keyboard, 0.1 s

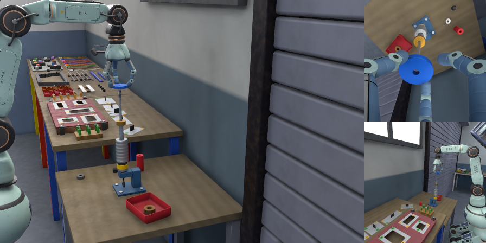R -240 314 1528, 0 100 0, 62 0 79, 54, tips 0 -37 147, 25 15 145, -33 20 147. Base. Camera 753, 0 29 96, 100 0 0

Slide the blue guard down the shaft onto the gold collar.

> f2 s1 x15
